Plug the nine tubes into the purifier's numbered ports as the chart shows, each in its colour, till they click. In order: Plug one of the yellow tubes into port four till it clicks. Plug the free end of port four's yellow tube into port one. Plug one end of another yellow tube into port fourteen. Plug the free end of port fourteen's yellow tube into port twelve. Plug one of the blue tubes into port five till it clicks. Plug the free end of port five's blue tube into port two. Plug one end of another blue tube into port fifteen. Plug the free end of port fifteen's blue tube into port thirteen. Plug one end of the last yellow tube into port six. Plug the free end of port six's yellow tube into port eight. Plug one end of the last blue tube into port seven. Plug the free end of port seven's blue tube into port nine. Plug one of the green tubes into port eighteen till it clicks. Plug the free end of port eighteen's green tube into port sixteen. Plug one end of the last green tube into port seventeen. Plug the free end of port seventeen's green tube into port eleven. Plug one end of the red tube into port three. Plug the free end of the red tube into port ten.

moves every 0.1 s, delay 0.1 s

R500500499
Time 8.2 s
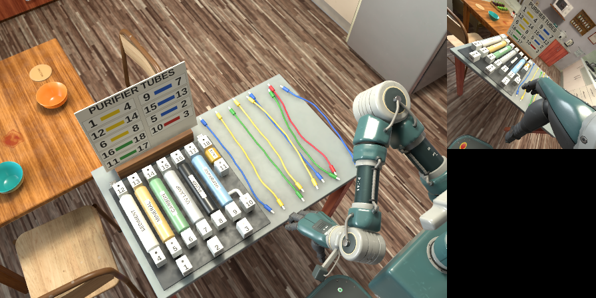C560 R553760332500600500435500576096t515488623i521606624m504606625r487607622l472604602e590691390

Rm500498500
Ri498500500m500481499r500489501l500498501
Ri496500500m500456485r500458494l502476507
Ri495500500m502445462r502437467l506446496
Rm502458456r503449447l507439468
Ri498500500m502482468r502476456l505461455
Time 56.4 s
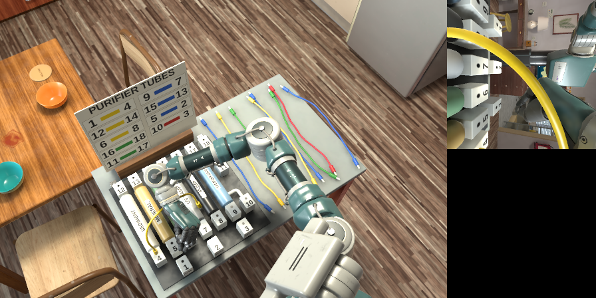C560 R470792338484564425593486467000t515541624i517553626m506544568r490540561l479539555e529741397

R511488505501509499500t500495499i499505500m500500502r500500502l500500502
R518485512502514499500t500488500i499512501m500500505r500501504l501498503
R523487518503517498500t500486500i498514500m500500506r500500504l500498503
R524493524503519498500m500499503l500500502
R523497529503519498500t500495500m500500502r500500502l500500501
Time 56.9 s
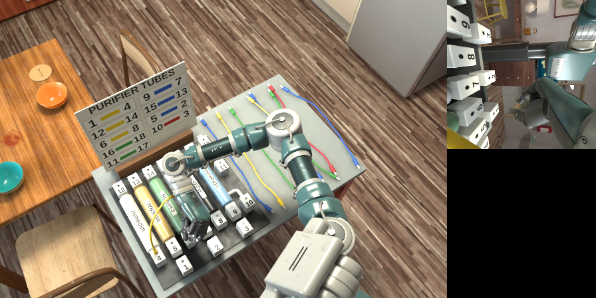C560 R478787346468568434583485446011t515528624i515565626m506543574r490540565l479538558e547737403

R521502535503519498500t500499500l500500501
R518505539503519497500l500500501
R515510542502519497500
R512514545502519497500l500501501
R506519545503519496500
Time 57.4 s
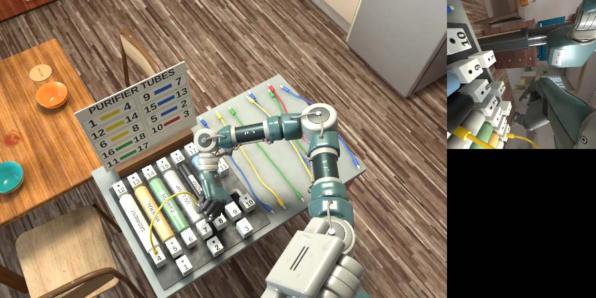C560 R486791367452572450559485421013t515527624i515567625m506544574r490540566l479539559e568735404

R500523542503518496500
R495526531502514496500e498502500
R491525517501510497500
R491519505501506498500
R495510499
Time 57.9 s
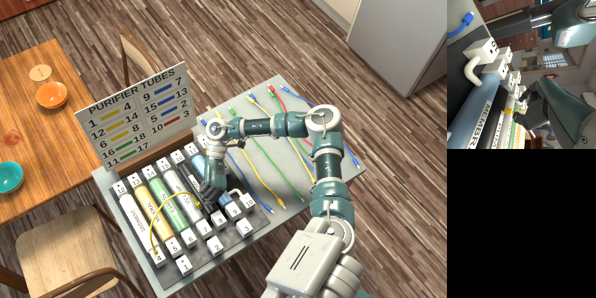C560 R483803381447576463539484409013t515527624i515567625m506544574r490540566l479539560e568736404

Rt500501500
R501499498
hold
hold
hold
R497505497501500501500
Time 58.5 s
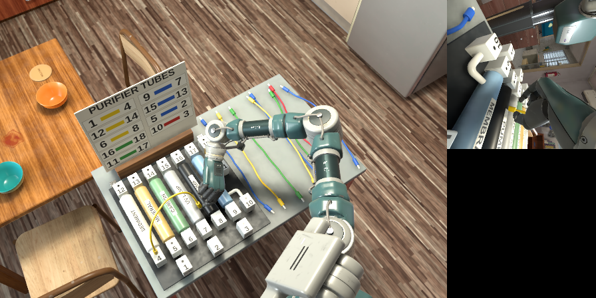C560 R483804381447577464539484409012t515528624i515567625m506544574r490540566l479539560e568736404

R494511495501500502500
R493513495
R494510496
R497507496
R498504496
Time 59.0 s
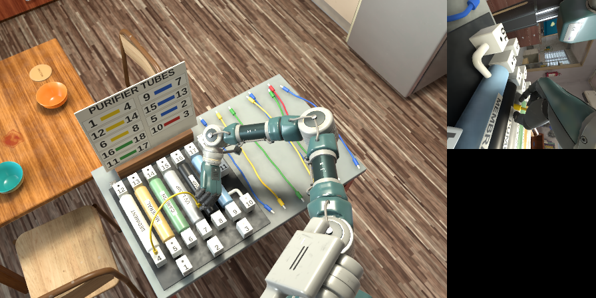C560 R480809380445576464539485409012t515528624i515567625m506544574r490540566l479539560e565739404

hold
R500500499
hold
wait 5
Rt500504500i500496500
hold
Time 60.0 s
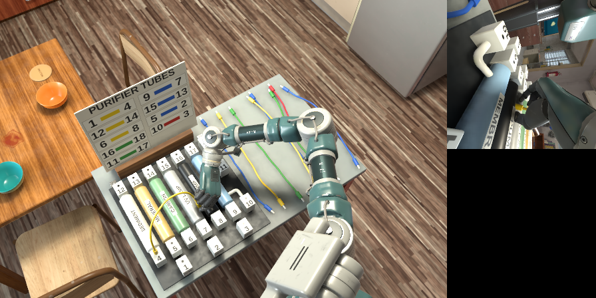C560 R480809379445576465539486409011t515529624i515567626m506544574r490540566l479539560e565739404

Ri500496500
Rt500503500i501496500
Rt500503500i501496500
Rt500503500i501496500
Rt500503500i500496500
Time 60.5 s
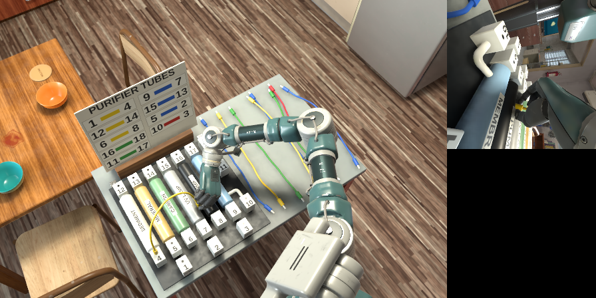C560 R480809379445576465539486409003t515534624i516560626m506544574r490540566l479539560e565739404

Rt500501500i500496500
Rt500504498i500495498
Rt501514495i502486494m500500497r500500497l500500498
Rt502523491i504478490
Rt503524490i504477489m500500497l501500497
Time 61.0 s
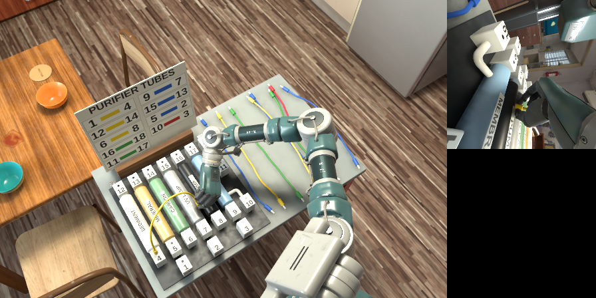C560 R480809379445576465539486409001t515535624i516557625m506544573r491540565l479539559e565739404

Ri504478490m500500497r500500497
Rm500500497l501501497
Rm500500497r499500497
Rm500500497r499500497l500500498
Rm500500497l500500498
